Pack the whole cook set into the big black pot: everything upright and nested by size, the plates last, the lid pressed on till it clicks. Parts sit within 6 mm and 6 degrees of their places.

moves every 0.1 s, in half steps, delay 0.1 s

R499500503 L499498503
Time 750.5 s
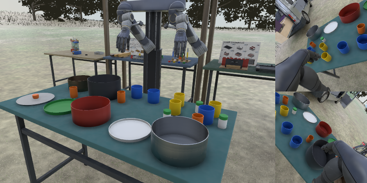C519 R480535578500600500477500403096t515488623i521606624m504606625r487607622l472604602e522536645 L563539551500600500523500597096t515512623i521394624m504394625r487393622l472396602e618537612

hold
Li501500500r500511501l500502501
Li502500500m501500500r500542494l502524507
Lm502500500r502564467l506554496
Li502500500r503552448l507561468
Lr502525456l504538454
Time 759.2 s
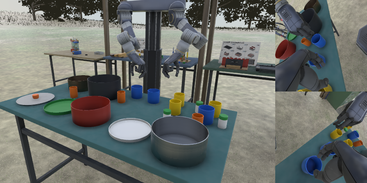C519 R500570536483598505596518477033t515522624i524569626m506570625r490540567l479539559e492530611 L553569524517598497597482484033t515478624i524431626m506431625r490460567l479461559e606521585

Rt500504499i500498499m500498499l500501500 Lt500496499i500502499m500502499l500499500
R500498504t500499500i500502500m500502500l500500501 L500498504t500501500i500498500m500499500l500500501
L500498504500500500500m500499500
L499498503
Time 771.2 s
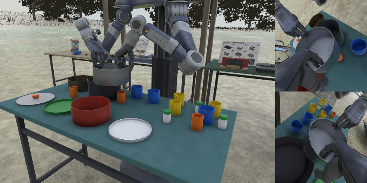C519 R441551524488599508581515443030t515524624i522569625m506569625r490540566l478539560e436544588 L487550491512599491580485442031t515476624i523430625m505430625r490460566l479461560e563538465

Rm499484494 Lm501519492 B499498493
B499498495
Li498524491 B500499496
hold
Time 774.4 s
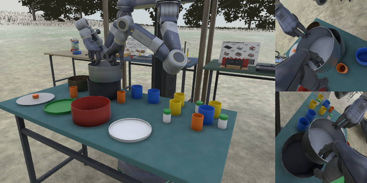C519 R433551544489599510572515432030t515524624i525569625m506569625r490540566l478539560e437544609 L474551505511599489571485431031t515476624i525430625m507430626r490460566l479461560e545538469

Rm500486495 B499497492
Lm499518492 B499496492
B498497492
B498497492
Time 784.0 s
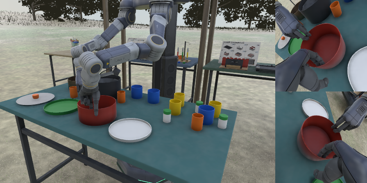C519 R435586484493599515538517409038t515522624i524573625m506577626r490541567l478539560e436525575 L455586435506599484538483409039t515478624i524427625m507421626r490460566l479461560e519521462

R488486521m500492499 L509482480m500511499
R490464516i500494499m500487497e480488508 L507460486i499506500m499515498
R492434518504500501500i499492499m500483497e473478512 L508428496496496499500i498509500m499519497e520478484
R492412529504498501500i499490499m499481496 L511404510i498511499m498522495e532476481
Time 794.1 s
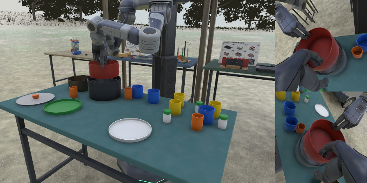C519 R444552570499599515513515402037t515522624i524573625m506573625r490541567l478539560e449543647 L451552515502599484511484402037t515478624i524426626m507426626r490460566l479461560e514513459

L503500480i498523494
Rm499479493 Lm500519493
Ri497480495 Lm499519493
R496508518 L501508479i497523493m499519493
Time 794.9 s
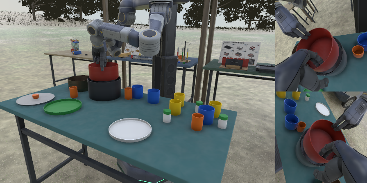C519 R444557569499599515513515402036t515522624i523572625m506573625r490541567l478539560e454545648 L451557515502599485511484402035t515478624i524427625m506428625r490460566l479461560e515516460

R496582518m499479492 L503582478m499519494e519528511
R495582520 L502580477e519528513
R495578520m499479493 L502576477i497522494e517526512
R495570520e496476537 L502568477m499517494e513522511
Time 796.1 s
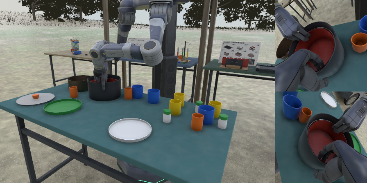C519 R444585566498599516513517402023t515522624i523560623m506560622r490540566l478539560e462545654 L450585517502599483512483402023t515478624i522439623m506439622r490460566l479461560e517527466

R502500507i500502500m501500500 L503498497i500502499m500497501r500500501
Ri500504501m500502501 Li501500500m500496502
Ri500505501m500504501r500501500 Li501499500m500494502
Ri500506502m499505502 Li501497501m500492502
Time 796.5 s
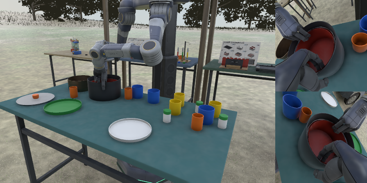C519 R444585566498599517513517402025t515522624i523562623m507561622r490540566l478539560e462545654 L450585517502598483512483402025t515478624i522439623m506437623r490460567l478461560e517527466

Ri501508502m500506502 Li500495501m500493501r500500499
R501496504t500497500i501509501m500509502 L501496498t500503500i500490501m500493501
R501488503m500508501 L501486498i500490502r501501499
R499474502m500506501r500499500 L503470499
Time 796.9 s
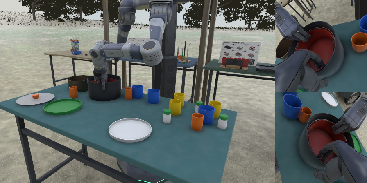C519 R444584566498598517513518402033t515521624i524571625m506568624r490541566l478539560e462545654 L450585517503598482512482402032t515478624i523433624m506429625r490459567l478461560e517527466

R500456500 L502452501
R494440506500498500500 L495434507
R476430519500496500500 L481418519500496500500e462466489
R453438537500496500500 L462420535r499499500e437462497
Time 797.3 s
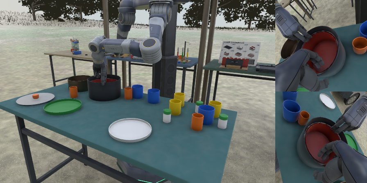C519 R443575567498598517513517402040t515519624i524574625m506574625r490540566l478539560e460545652 L450575517502598483512482402039t515481624i523426626m506426625r491460566l479461560e516524464

R432460550500496500500 L438444555500496500500e414468515
R418480560500494500500 L424470567500494500500e404476532
R414492563500494500500 L417488573500494500500e406482545
R414498563500496500500 L417496573500494500500e411484556
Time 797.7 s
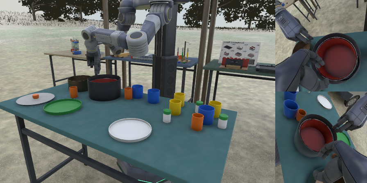C519 R429566576497599517517517403040t515519624i524574625m506574625r490540566l478539560e454541656 L437562528503598483516482403040t515481624i523426626m506426625r490460566l479461560e499516467

R415502561500496500500 L418500571499494502500e417482562
R415504561500494500500 L418502571499494502500e421482570
R416508559502494501500 L419506569501494503500e427482576
R418516558501494503500 L423522564501494503500e439488578
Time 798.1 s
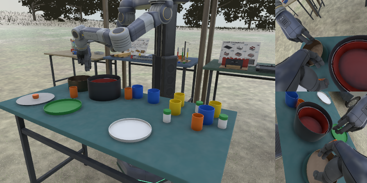C519 R410566590497599516521517404040t515519624i524574625m506574625r490540566l478539560e450535661 L419562544505598482520482404040t515481624i523426626m506426625r490460566l479461560e479512481

R423528556499494502500 L432546555
R437538546500496500500 L452562540499496502500
R460542529502496501500 L476564519499496502500
R483534511 L495550502
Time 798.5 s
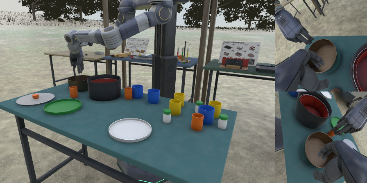C519 R393572602497599516524516404040t515519624i524574625m506574625r490540566l478539560e445530662 L404571557506598483524482405040t515481624i523426626m506426625r490460566l479461560e469512498

R499516502 L503524497501498503500
hold
L503498497
R502500501
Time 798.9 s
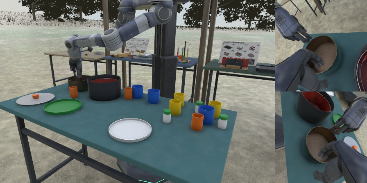C519 R390577604496598517526517405040t515519624i524574625m506574625r490540566l478539560e445531661 L403577557505598483525483405040t515481624i523426626m506426625r490460566l479461560e469514500

hold
hold
R504498495 L503498497
hold
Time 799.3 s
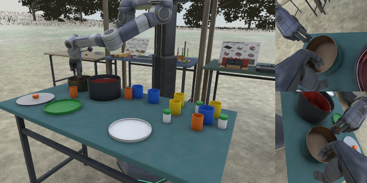C519 R390577604496598517525517405040t515519624i524574625m506574625r490540566l478539560e445531661 L402577557505598483525482405040t515481624i523426626m506426625r490460566l479461560e469514500

hold
hold
R503518497499500502500 L503516497
R504536495 L505534493499500502500
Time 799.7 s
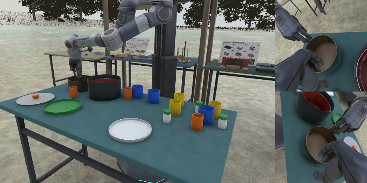C519 R390577603496598517525517405040t515519624i524574625m506574625r490540566l478539560e445531661 L403577557505598483525482405040t515481624i523426626m506426625r490460566l479461560e469514500

R503542497 L506544496
R503538499 L504540495
R502524507 L505524491
R499508515 L508506484e504500489
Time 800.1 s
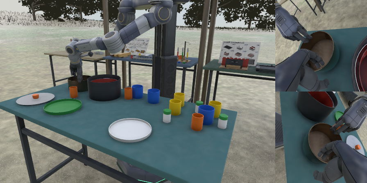C519 R390586603496598517525517405040t515519624i524574625m506574625r490540566l478539560e447534659 L403586556505598483525482405040t515481624i523426626m506426625r490460566l479461560e470518502

R497500522 L510500478e506498483
R497498522 L509498475
R498482518 L507484479i500503499
R498460512i499493500m500494499 L505462485m500507499
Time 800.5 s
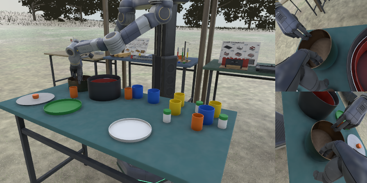C519 R390587606496599516526516405046t515519624i524580625m506580626r490540566l478539560e448534659 L404587553504599484525483405046t515481624i524420626m506420626r490460566l479461560e472518499

R501430509i499490500m500491499 L505432485i500509499m500509499
R507408505i499489499m500489498e482468521 L512412485i500511498m500511498e497464467
R515398499i499487499m500488498e480466521 L521402478i500512498m500513498e499460460
R524398491i499486498m499486497e480470516 L530400470i499513498m500514497e507464456
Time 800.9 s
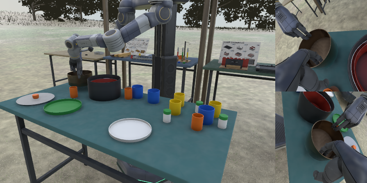C519 R390574606496599516526516405048t515519624i524582626m507582627r490540566l478539560e446530662 L405574552504599484525484405047t515481624i524419626m507418626r490460566l479461560e472514494

R540410478i499485498m499485496e486478510 L543412456i499514498m499515497e521472446
R555428469i499484498m499484496e492486504 L560430445i499515498m499515497e535482436
R570456459i498484498m499484496e501502498 L574458433i499516498m499516497e554498432
R579480451i498483498m499484496e505514491 L586482424i499516497m499517496e569512431
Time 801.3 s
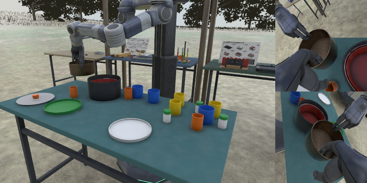C519 R398555600495599515526516405046t515519624i524580626m507580626r490540566l478539560e443526664 L413555546503599484525484405046t515481624i524420625m507420626r490460566l479461560e476508483

R584492449i498482497m499483495e507520487 L590496419i498517498m499517496e578518434
R584498449i499482497m500482495e506520483 L590500419i498518497m499518495e584518441
R584500449i499481497e501518479 L589502421m499519495e591516447
R581500450i499480496m500481495e495516477 L590502419i498519497m499519495e595514453
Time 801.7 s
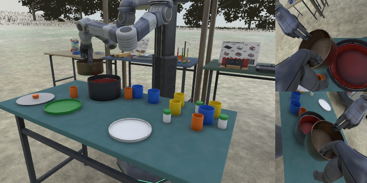C519 R416553586496599515526516405045t515519624i524579626m506579626r490540566l478539560e445531661 L431552533503599485525485404045t515481624i524421626m507421626r490460566l479461560e492512469

R580500452i498480496 L587502420i498519497m499520495e597514460
R577500455i498479496m499481494 L585502422i498520496m499520494e596512468
R563502465m498480494 L570502433m499521494e582508478
R543502479i498478495 L553502446i499521496e562502486
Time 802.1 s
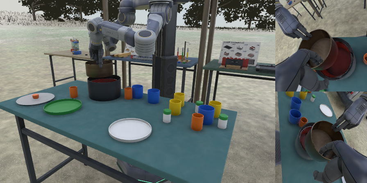C519 R434552573496599515526515405044t515519624i524578626m507578626r490540566l478539560e442534654 L448552520503599485525485404044t515481624i524422626m506422626r490460566l479461560e512516461

R520502497 L530502464i499521495m499521493
Ri497478495m499480493 Lm500522493
Ri497478495m499479493 Li498522495
Ri498477495 Lm499522493
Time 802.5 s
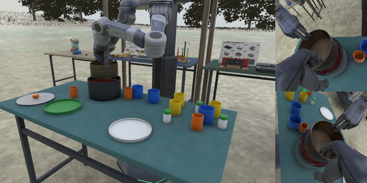C519 R441553567496599515526515405043t515519624i524577626m506577626r490540566l478539560e440536650 L455552516503599485525485404043t515481624i524423625m506423625r490460566l479461560e520517459

Rm500479493 Li498522495
R497504516i498477494 L505506479
R495522515i498477494m500478493 L503522478i498522495m499522493
R492544516i498476494 L502544477
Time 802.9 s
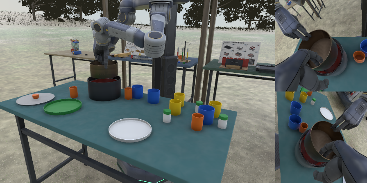C519 R441553567496599514526515405042t515519624i524576626m506576625r490540566l478539560e440536650 L455553516503599485525485404042t515481624i524424625m506424625r490460566l479461560e520517459

R492562516 L502564477i498522494
R494574517 L503574478m499522492
R493580519 L506580477i497522494e523524512
R493580519i497477494 L504580476e521520512
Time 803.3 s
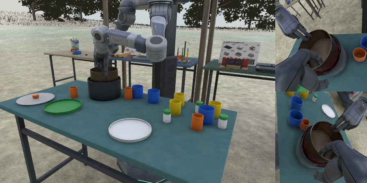C519 R441565567496599514526515405041t515519624i524575625m507575625r490540566l478539560e449540652 L454565516504599486525485404041t515481624i524425625m506425625r490460566l479461560e523523462

R493576519 L504576476i498522495e517520512
R492570518 L504568476
R491556520 L502554475
R492538518 L502538475
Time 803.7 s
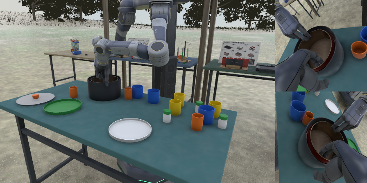C519 R441580567496599514526515405040t515519624i523574625m507574625r490540566l478539560e456542655 L455580516504599486525485404039t515481624i524426625m506426625r490460566l479461560e525528466

R494520511 L502520484m500520493
R497506501 L500506494
R499504496m499483493 L497504501i498518495
R498502493i499484495m499487494 L497502503i498514496m499514495
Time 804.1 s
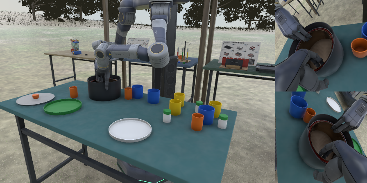C519 R441584565496599515526515405035t515519624i523569625m506569624r490540566l478539560e457543654 L454584517504599485525485404034t515481624i524432625m507431624r490459565l479461560e525530467

R498500499i499489496m499492496 L498500499i498509497m499509497
Ri499493498m500497498 Li499505498m499505498
Ri499497499m499500500 Li500502499m500502499
Ri500499500m500502501 Li500499500m500499500
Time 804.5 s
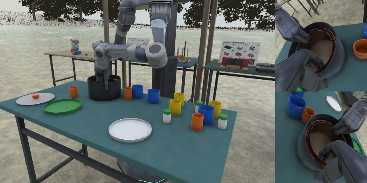C519 R441585563496599516525517405028t515519624i522562623m505562621r490540566l478539560e456544652 L453585519504599484525483405028t515481624i522438623m506438622r490459566l479461560e523530468

R500500506i501501501m500504502 Li500498501m500498501
Ri501502501m501505502 Li500497500m500497501
Ri501503501m501506502 Li501496500m500496501
R501496503t500497500i500507501m501509502 L503496499t500503500i501492500m500492501
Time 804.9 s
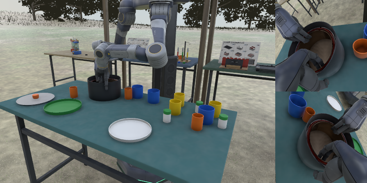C519 R441585564496599517525517405032t515519624i523566624m506567623r490540566l478539560e456544652 L453585518504599483525483405032t515481624i523434624m506434623r490459566l479461560e524530468

R502488501t500489501i500517501m500517502 L502490501t500512500i501482501m500482501
R502476501t500481500i500526500m500523501 L502476501t500520500i500476501m500475501
R502462501t500480500i500525500m500522500 L502456501t500521500i500477501m500477501
R503454492 L506444494502496501500t500514500
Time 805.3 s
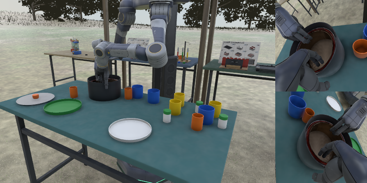C519 R441582564495598517525517405059t515509625i523583626m506584626r490540566l478539560e455543652 L453582518504598483526482405060t515491624i524416625m506416625r490459566l479461560e523529467

R500452470498500499500 L516440467503484503500i500494500m500494500e529480483
R498454446496500499500t500498500m500502500 L525444441503472503500e562482481
R497466423496500499500 L532458420505466504500e581492492
R497478406494500500500 L535476413507464505500e592500505
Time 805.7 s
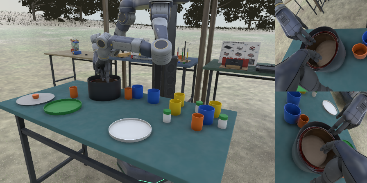C519 R440572558496599515525516405088t515495624i523598625m506598625r490540566l478539560e448544644 L456570511504599485537485408088t515505624i524402625m506402625r490459566l479461560e530525463

R495486399492500499500 L537486407505462504500e590502515
R495492399492500499500 L539492408505462504500e583502523
R495496401492500499500 L538498409505462504500e576504526
R494498403492500499500 L536504409505462504500e564506529
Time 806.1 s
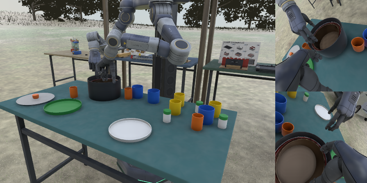C519 R439569536497599511525511404088t515495624i523598625m506598625r490540566l478539560e436541627 L464566491504600491561491422088t515505624i524402625m506402625r490459566l479461560e550526466

R493502400492500499500 L536512409505464504500e553508529
R493506400492500499500 L535520411505464504500e544510532
R492510402492500499500 L533534418504464506500e536516536
R493516404492500499500 L528548433504464506500
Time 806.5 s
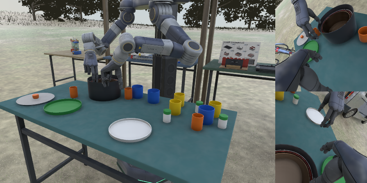C519 R438569514498600507526507404088t515495624i523598625m506598625r490540566l478539560e429536610 L472569471502600497581496442088t515505624i524402625m506402625r490459566l479461560e563528474

R493530411492500499500 L518552460503470503500
R493538423492500499500 L508544482502480501500
R491544452 L503524497500490500500
R495540479496500501500 L501506503
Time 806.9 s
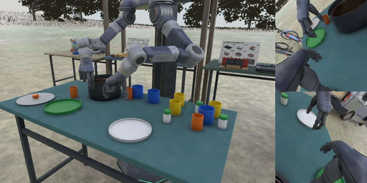C519 R437575493500600502526502403088t515495624i523598625m506598625r490540566l478539560e429531594 L476579460500600500592500461088t515505624i524402625m506402625r490459566l479461560e567533481

R495524496
R499506502497500501500
hold
hold
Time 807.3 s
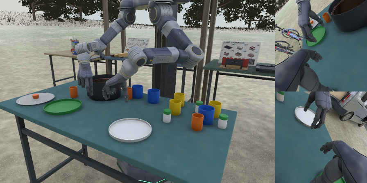C519 R436580490500600500526500403088t515495624i523598625m506598625r490540566l478539560e431532592 L476580460500600500593500462088t515505624i524402625m506402625r490459566l479461560e567533482

hold
hold
R498498506 L501498504
hold
L499498504
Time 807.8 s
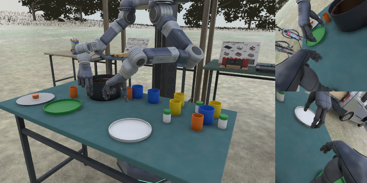C519 R436580490500600500526500403088t515495624i523598625m506598625r490540566l478539560e431532592 L476580460500600500593500462088t515505624i524402625m506402625r490459566l479461560e567533482

hold
hold
hold
B497502505
B489506516
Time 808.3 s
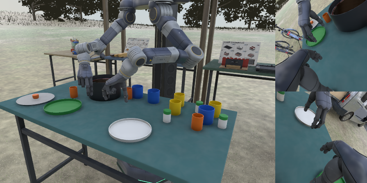C519 R436580490500600500526500403088t515495624i523598625m506598625r490540566l478539560e431532592 L475580460500600500593500462088t515505624i524402625m506402625r490459566l479461560e567533482

B478511530
B468516544
B460520556
B454523564
